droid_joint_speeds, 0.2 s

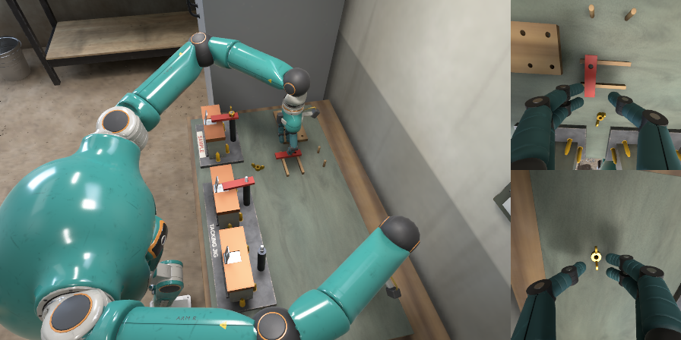R joints 122 43 -90 55 -73 90 23, 642 -143 59, -5 0 -100, -97 -23 5, 28, tips 0 -23 145, 12 22 146, -12 23 146. L joints 117 79 -81 95 -76 90 -42, 534 284 91, -1 -1 -100, 10 -100 1, 35, tips 0 26 145, 12 -25 147, -12 -25 147. Torso joints 388. Base. Camera 350 -397 854, 8 61 -79, 99 -11 1

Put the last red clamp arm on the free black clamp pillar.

[0.00, 0.00, 0.00, 0.01, 0.00, 0.00, 0.00, 0.78, 0.000, 0.000, 0.000, 0.000, 0.000, 0.000, 0.000, 0.000, 0.000, -0.17, -0.05, -0.04, -0.21, -0.10, -0.14, -0.21, 0.72, 0.000, 0.000, 0.000, 0.000, 0.000, 0.000, 0.000, 0.000, 0.000, 0.000, 0.000, 0.000, 0.00]
